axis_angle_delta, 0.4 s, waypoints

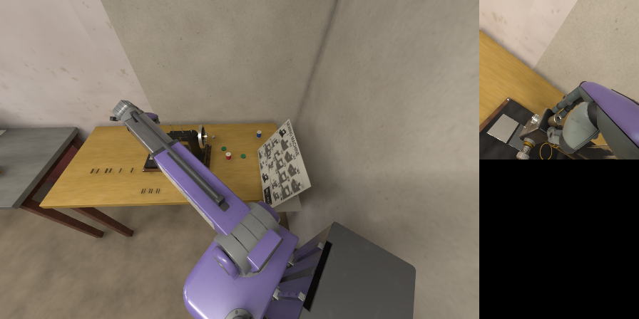R 770 -183 1048, -1 0 -100, 55 -83 -1, 26, tips 15 27 122, 24 67 123, 6 68 123, -9 30 73, -18 31 64. Base. Head -55 52. Camera 0 109 1669, 35 -50 -79, -82 -58 0

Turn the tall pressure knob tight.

position: -0.1 -0.1 0.0; rotation: 0.01 -0.01 1.00 50.1; gripper: 2.5; thumb: 0.0 0.1 0.0; index: 0.0 0.0 0.0; middle: 0.1 0.0 0.0; ring: 0.0 0.1 0.4; little: 0.0 0.1 0.6
base: 0.0 0.0 0.0
